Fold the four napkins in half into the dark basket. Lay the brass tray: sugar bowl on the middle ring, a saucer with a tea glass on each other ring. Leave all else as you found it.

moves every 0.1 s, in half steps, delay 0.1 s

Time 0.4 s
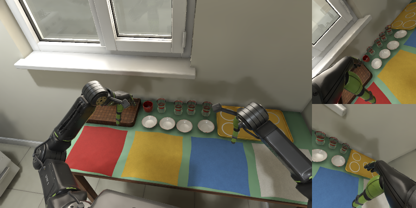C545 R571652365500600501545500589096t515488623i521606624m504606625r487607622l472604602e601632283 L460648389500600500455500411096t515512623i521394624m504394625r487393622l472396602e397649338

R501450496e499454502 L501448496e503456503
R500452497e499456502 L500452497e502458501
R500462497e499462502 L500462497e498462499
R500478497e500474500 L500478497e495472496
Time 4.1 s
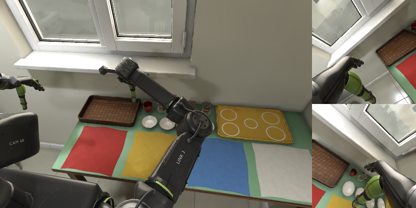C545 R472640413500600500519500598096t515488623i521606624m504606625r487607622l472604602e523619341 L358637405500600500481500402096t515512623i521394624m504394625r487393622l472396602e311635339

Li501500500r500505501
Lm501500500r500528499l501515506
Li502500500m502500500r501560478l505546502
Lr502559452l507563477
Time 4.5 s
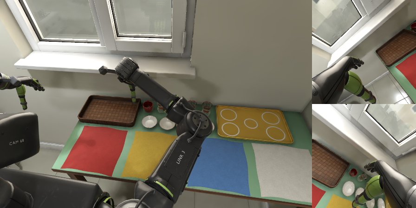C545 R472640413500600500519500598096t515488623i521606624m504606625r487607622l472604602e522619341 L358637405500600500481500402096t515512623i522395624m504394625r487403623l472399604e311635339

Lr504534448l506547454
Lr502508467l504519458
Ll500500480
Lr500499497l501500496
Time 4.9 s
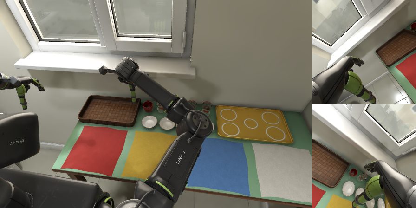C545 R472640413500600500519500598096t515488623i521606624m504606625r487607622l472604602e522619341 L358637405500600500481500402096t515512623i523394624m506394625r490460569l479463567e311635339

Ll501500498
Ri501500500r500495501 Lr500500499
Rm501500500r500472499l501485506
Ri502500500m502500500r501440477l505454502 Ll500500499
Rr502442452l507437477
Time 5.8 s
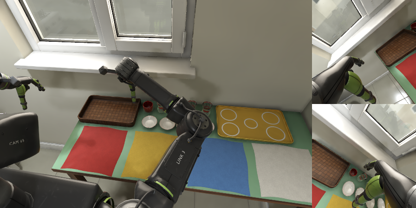C545 R472640413500600500519500598096t515488623i523606624m506606625r490540570l478538567e523619341 L358637405500600500481500402096t515512623i523394624m506394625r490460566l479461560e311635339

R498498490t500509501i501488501m500491500r499500498l501500497 L507500492t500491501i501512501m500509500
R487502473t500512501i501485501m500488500 L521504482t500488501i501515501m500512500
R474506453500498503500t500513501i500487500m500488500r500500498l500501498 L536508471500500497500t500487501i500513500m500512500
R466510441500498506500t500512500i500489500m500488500 L547512464498502496500t500488500i500511500m500512500
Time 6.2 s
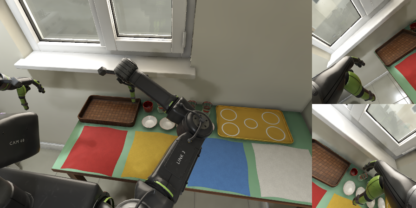C545 R471641410500600501519500598086t515495624i524595626m506599625r490540567l479538560e523619341 L360637404500600500481500402086t515505624i524405626m506401625r490460566l479461560e311636338

R462514434500498506500t500513500i500488500m500488500 L553518461498502496500t500487500i500512500m500512500
R457520430500498506500t500512500i500495500m500488500 L558526458500502494500t500488500i500505500m500512500
R457526428500498506500t500505500i500495500m501495500 L560534456498502493500t500495500i500505500m500505500
R454534428500498506500t500504500m501495500e496532499 L557540457498502493500t500496500m500504500
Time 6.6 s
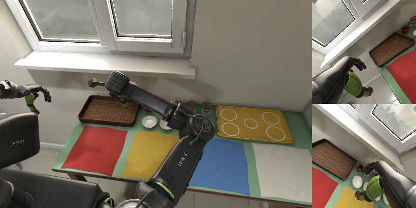C545 R462644397496600501518499598057t515511624i524582625m506584625r490540566l479539560e524622340 L371642396504600500479501402057t515489624i524418625m506416625r490460566l479461560e313639339

R456540432499496507500t500503500i500496500m500498500e490536499 L555544458498502493500t500497500i500504500
R459544437499496507500t500501500i500499500m500498500e496518499 L551550463498502493500t500499500i500501500
R464548444500498506500t500504500i500497500m500497500e501512498 L545554467498502493500t500496500i500503500m500503500
R469554454500498506500t500499500i500501500m500499500 L537558474498502493500t500501500i500499500m500501500
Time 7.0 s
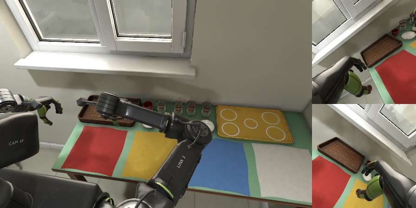C545 R452653382491600502515500599050t515514624i524579625m506580625r490540566l479539560e523628339 L383652387509600498478500402050t515486624i524421625m506420625r490460566l479461560e315646337

R472556465499496507500t500499500i500501500 L527558481498502496500t500501500i500499500
R479558476500496506500t500499500m500501500 L519560487498502496500t500501500
R483560483 L514564491
R485564487 L508568494
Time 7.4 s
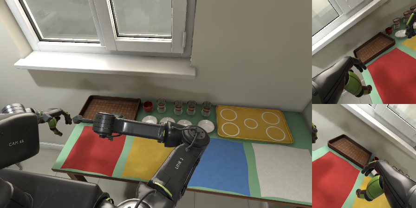C545 R445666375487599502513500599049t515514624i524579625m506579625r490540566l479539560e522635338 L389666383513599497477500403050t515486624i524421625m506421625r490460566l479461560e315652332

R487566491 L507566495
R490566494 L505564497
R493562496 L504560498
R494552498 L504552498
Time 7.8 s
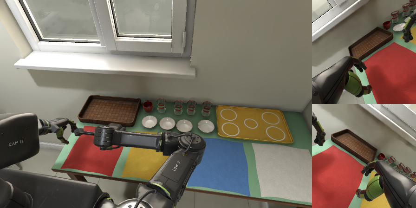C545 R442680373487599502513500599049t515515624i524579625m506579625r490540566l479539560e521642337 L391680383513599496476500403049t515485624i524421625m506421625r490460566l479461560e314657325

R497538497 L501536498
R498518499 L501516498
hold
L503498497
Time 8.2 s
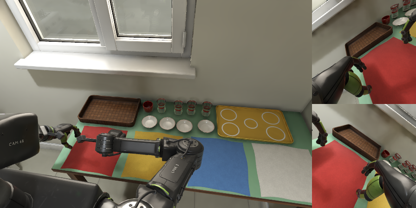C545 R441689373487599502513500599049t515515624i524579625m506579625r490540566l479539560e520646335 L391689383513599497476500403049t515485624i524421625m506421625r490460566l479461560e315660322

hold
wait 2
R504496498 L501494498
hold
R503496497
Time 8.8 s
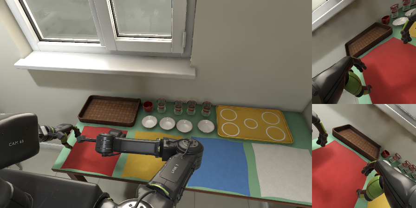C545 R441689373487599502513500599049t515515624i524579625m506579625r490540566l479539560e520646335 L391689383513599497476500403049t515485624i524421625m506421625r490460566l479461560e315660322

hold
hold
R501502498502500501500 L501502498
R501508498 L501508498
R501514498 L503514497503500500500
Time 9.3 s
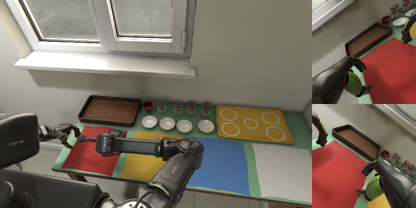C545 R441689373486599502513500599049t515515624i524579625m506579625r490540566l479539560e520646335 L391689383513599497476500403049t515485624i524421625m506421625r490460566l479461560e315660322

R501516498503500500500 L501516498
R501518498 L500518497503500500500
R501520498503500500500e499518492 L500518497503500500500
R501518498503500500500 L501518498
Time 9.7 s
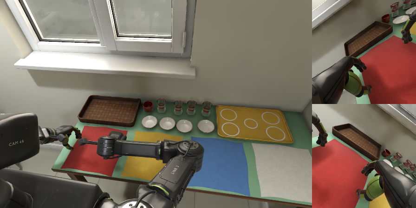C545 R441693373486599503513499599049t515515624i524579625m506579625r490540566l479539560e520648334 L391693383514599498477502403049t515485624i524421625m506421625r490460566l479461560e315661320

R500516500503500500500 L503516500503500500500
R500514500 L501512498
R500510497 L500510497501500498500
hold
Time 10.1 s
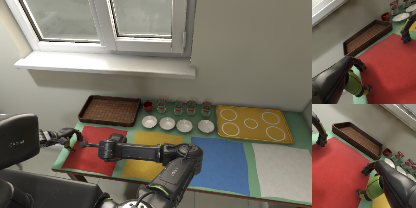C545 R441697374487599505513497599049t515515624i524579625m506579625r490540566l479539560e520651333 L391697383514599500476503403049t515485624i524421625m506421625r490460566l479461560e315662318

R501500498 L501500498
hold
hold
R503500497 L501500498
R503502497 L501502498
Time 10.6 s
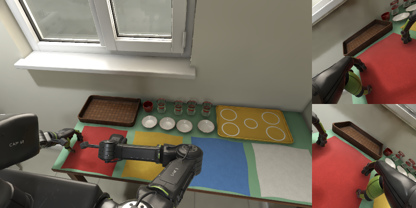C545 R441698374487599505513497599049t515515624i524579625m506579625r490540566l479539560e520651333 L391698383515599500476503403049t515485624i524421625m506421625r490460566l479461560e315662317

hold
R501500498
hold
hold
R500502497 L501502498
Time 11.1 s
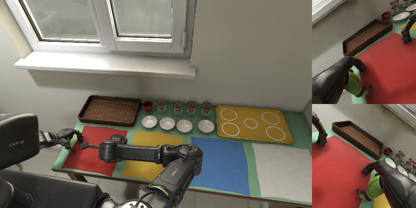C545 R441698374487599505513497599049t515515624i524579625m506579625r490540566l479539560e520652332 L391698383515599500476503403049t515485624i524421625m506421625r490460566l479461560e315663317

R500504497 L501504498
L501504496
hold
R501504498 L501502498t500501500m501500500
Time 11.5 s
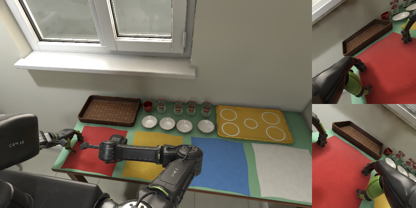C545 R441699374487599505513497599049t515515624i524579625m506579625r490540566l479539560e520652332 L391699383515599500476504403049t515485624i524421625m506421625r490460566l479461560e315663317

Rt500499500
Rt500505500i500495500m500495500 Lt500495500i500505500m500505500
hold
Ri500495500 Li500505500m500505500
Rt500505500i500495500m500495500 Li500505500m500505500
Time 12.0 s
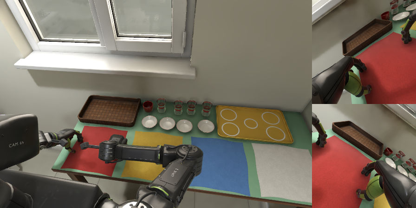C545 R441698374487599505513497599046t515515624i524576625m506578625r490540566l479539560e520652332 L391699383515599500476503403046t515484624i524424625m506423625r490460566l479461560e315663317

Rt500505500i500495500m500495500 Lt500495500i500505500m500505500
Rt500505500i500495500m500495500 Li500505500m500505500
Rt500505500i500495500m500494500 Lt500499500i500505500m500506500
R501504496500500500500t500506500i500495500 Li500505500m500506500
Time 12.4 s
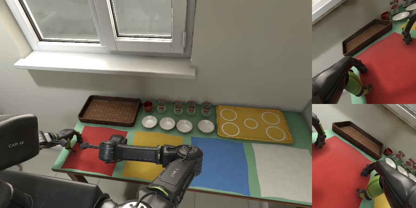C545 R441698374487599505513497599041t515517625i524570625m507576626r490540566l479539560e520652332 L391699383515599500476503403040t515484625i524430625m506428626r490460566l479461560e315663317

Rt500506500i500495500m500499500 Li500505500m500506500
Rt500506499i500494500 Li500506500m500506500
R501506498t500507499i500494500m500500499 Li500506500m500507499
Ri500494500 Li500506500m500507499
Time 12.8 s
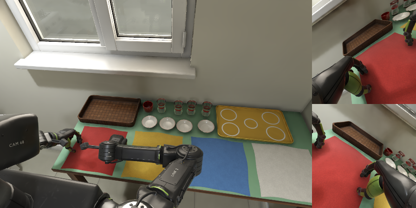C545 R441698374487599505513496599034t515520625i524563626m507575626r490540566l479539560e520652332 L391699383515599501476504403034t515483625i524437626m506431626r490460566l479461560e315663317

Rt500501500i500494500 Li500506500m500502499
R503504500i500494500 Lt500501500i500506500
Ri500494500 Li500506500
Ri500494500 Li500506500
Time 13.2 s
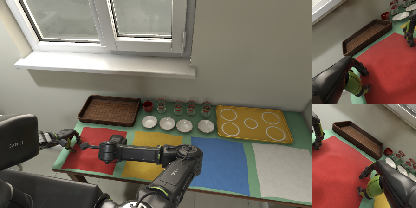C545 R441699374486599505513497599029t515522625i524556626m507575625r490540566l479539560e520652332 L391699383515599500476504403027t515482624i524444626m507435625r490460566l479461560e315663317

Ri500494499 Li500506499
Rt500503500 Lt500497500
Rt501514497i498494497m499494498r500501499l500500499 Lt501485498i498506497m499506498r500500499l500500499
Rt502526493i497491496m499488497r500500497l501500497 Lt502473494i497509496m499511496r500500497l500500497
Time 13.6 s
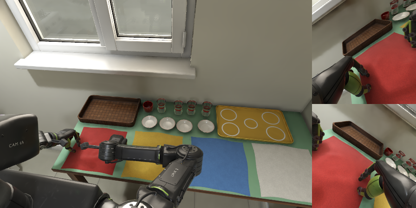C545 R441699374486599505513497599025t515522625i524549625m507575625r490540566l479539560e520652332 L391699383515599500476503403024t515482624i524451625m507435625r490460566l479461560e315663317

Rt503534488i496488494m499485495 Lt503466489i496512494m499515494
Rm500489497r500500497 Lt503476491i496511495m500512495r500500497l501500497
Rt503518493i496488495m500492498r500500497l501500497 Lt503482493i496512495m500508498r500500497l501499497
Rt505515494i497486493r500500497 Lt501506505i502499501m501495506r500500503l500500503
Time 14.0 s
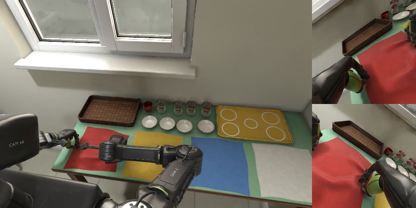C545 R441699374487599505513497599000t513542619i521546624m506561621r490540563l479539557e520652332 L391699383515599500476503403000t514460620i522454624m506449620r490460563l479461557e315663317

Rt505516494i497486493m500494499r500500497 Lt501505504i501497501m500496505
Rt505518493i496489494m500493498r500500497l500500498 Lt501501503i501493502m500499504
Ri496489494m500493498l500500498 Lt501497501i500499500m500502501
R501498498r500501498l500501498 L501498498t501496501m500503501
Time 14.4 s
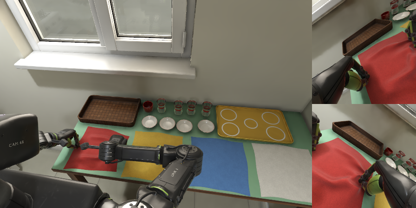C545 R441699374487599505513497599000t513543620i522544624m506559622r491540560l479539554e520652332 L391699383515599500476504403000t514463624i524454624m506448624r490460566l479461559e315663317

Rt505518492m500492498 Lt501495500m500504500
Rr499501499l500501499 Lt501493500m500504501
Rm499493497r499501499 Lt502492499m500504500
Rm499492497l500501499 Lt502492499
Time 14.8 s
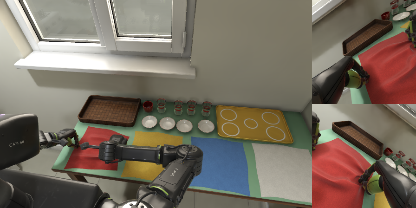C545 R441699374487599505513497599000t513545620i523544623m506558622r490541558l479540552e520652332 L391699383515599500476504403000t513461625i523454624m506451626r490460566l479461560e315663317

Rr500501499l500501499 Lt503485495i499504499m499506497r500500499l500500499
Rr500501499 Lt504474489i497509496m499511493r500500497l500500497
Lt505466482i495514493m498516490l501500497
Rr500502499 Li494514493r500500497
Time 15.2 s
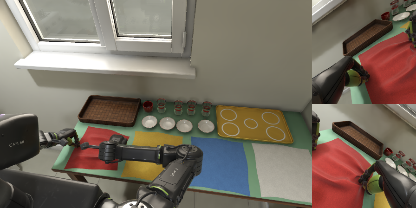C545 R441699374487599505513497599000t512545620i522544623m506558623r490542557l478541551e520652332 L391699383515599500476504403000t514457625i525454624m505452626r490460565l478461559e315663317

Lt504475486m500512492r500500497l501499498
Li495515493r500500497l501500498
Lr500500497l500500498
Lr500500497l500500498
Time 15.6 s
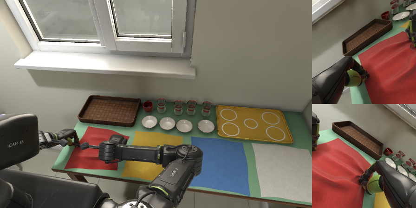C545 R441699374487599505513497599000t512545620i522544623m506558623r490543556l478541551e520652332 L391699383515599500476503403000t516450622i524452625m506455624r490460561l479460555e315663317

hold
L501496498t501487493i497507497m500503497r499500500
L501494498t499515502i501485502m501480502r500500502l500500502
L501492498t499539503i501464501m502464502r500499505l500501505
L501490498i502466501m501460503r500500504
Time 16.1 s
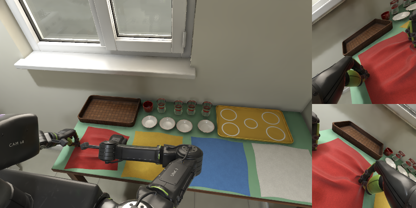C545 R441699374487599505513497599000t512545620i522544623m506558623r490543556l478541551e520652332 L391699383515599500476503403000t516450622i524449626m506452623r490460559l479460554e315663317

L503488497t499534501i499479499m499474500r500501503l500500504
L504488498i498489498m499488499r500500502l500500502
L504490498r500500502
L504490498
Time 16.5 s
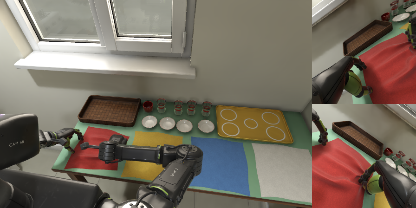C545 R441699374487599505513497599000t512545620i522544623m506558623r490543556l478541551e520652332 L391697383515599500476503403062t515492625i524416626m506413625r490461564l478461559e315662318

L503492497r500499501
L503492497
L504494498500500503500
L507496498
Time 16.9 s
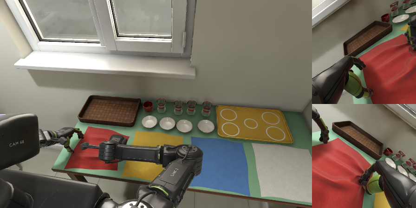C545 R441699374487599505513497599000t512545620i522544623m506558623r490543556l478541551e520652332 L392696383515599500476503403068t515495625i524412625m506411625r490460566l478461559e315662318

L508498497499502504500
L508498497500504506500
L507498498500504506500
L508498497500502506500
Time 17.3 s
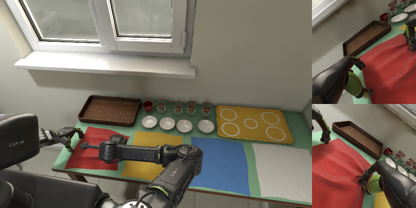C545 R441699374487599505513497599000t512545620i522544623m506558623r490543556l478541551e520652332 L393695383511599500475503403068t515495625i524412625m507411625r490459566l478461559e317663320

L508498497500502506500
L505496497500502506500
hold
L503498497
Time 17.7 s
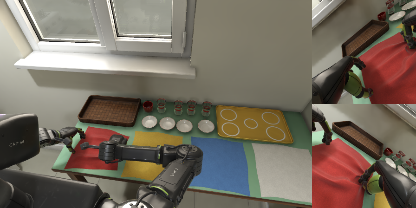C545 R441699374487599505513497599000t512545620i522544623m506558623r490543556l478541551e520652332 L394695383507600499473501404068t515495625i524412625m507411625r490459566l478461559e318664322

hold
hold
L501504498
L501510498
L501516498
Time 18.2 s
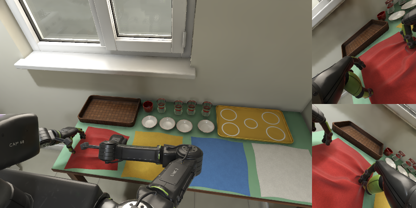C545 R441699374487599505513497599000t512545620i522544623m506558623r490543556l478541551e520652332 L394696383507600499473501404068t515495625i524412625m507411625r490459566l478461559e319665322

L498516499
L498514499
L501512498
hold
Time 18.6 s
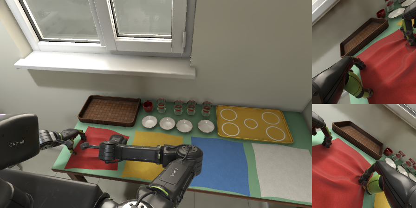C545 R441699374487599505513497599000t512545620i522544623m506558623r490543556l478541551e520652332 L394699383507600500473502404068t515495625i524412625m507412625r490459566l478461559e319665321

L500510497
hold
hold
Lt500488500i500513500m500512500
hold
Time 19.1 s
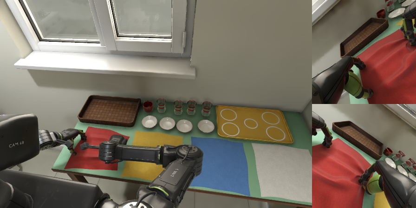C545 R441699374487599505513497599000t512545620i522544623m506558623r490543556l478541551e520652332 L394699383507600500473502404069t515496624i524412625m506412625r490459566l478461559e319666321

Lt500493500i500512500
Lt500501500i500511500m500512500
Li500505500m500512500
Li500505500m500512500
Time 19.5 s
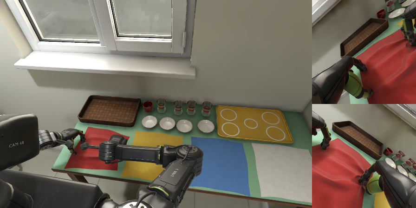C545 R441699374487599505513497599000t512545620i522544623m506558623r490543556l478541551e520652332 L394699383507600500473502404056t515495624i524429625m507420625r490459566l478461559e319666321

Lt500498500i500501500m499506500
Lt501485500i499506499m499505498r500500499l500500499
Lt501472497i499511497m499511496r500500497l501500497
Lt502463495i498514496m499516495
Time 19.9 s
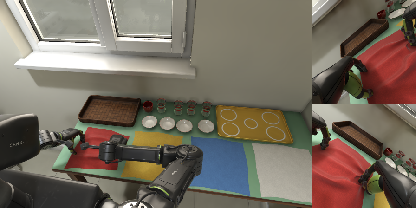C545 R441699374487599505513497599000t512545620i522544623m506558623r490543556l478541551e520652332 L394699383507600500473502404051t514495624i523434625m506424625r490459565l478461559e319666320

L500510500t503464494i499513497m499513497r500500497l501499497
Lt503467493i499510498m500510498r500500497l501499497
Lt503477493i499510498m500509499
Lt501490497i499508499m500507500r499500497l500500498
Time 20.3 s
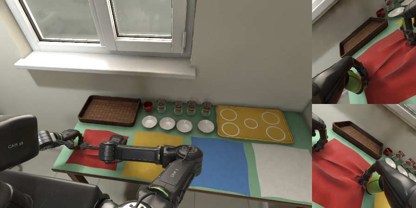C545 R441699374487599505513497599000t512545620i522544623m506558623r490543556l478541551e520652332 L394700382507600499473501404005t516465621i522448622m506440621r491460561l479460555e319666320

Lt500496500i500505501m500503502l500500498
Lt500500501m500500502r500499497l500500498
Lt500501501i501503501m500500502l500499498
Lt499501501r500499498
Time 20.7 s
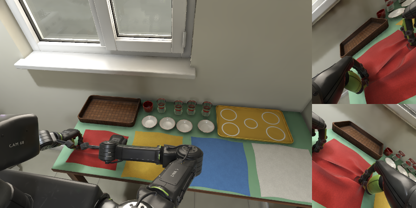C545 R441699374487599505513497599000t512545620i522544623m506558623r490543556l478541551e520652332 L394700383507600500473502404002t516465622i522451623m506444622r490459558l479460553e319666320

Lt499503501m500500502r499499499
Li500501501r499499501l500500501
Lt499504502r500500502l500500502
Lr500500503l500501503
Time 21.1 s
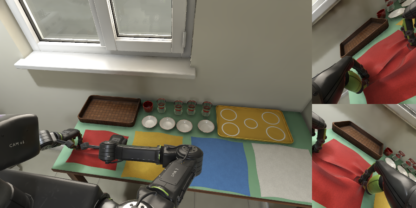C545 R441699374487599505513497599000t512545620i522544623m506558623r490543556l478541551e520652332 L394699383507600500473502404002t516466622i523453624m506445623r490458557l478459552e319666320

Lt499498500i500503499m500502501r500501503l501501503
Lt501487496i498508497m500507498l501500501
Lt502477491i496513494m499512495r500500499l500499499
Lt502474489i495512494m499512494r500499497l500499498
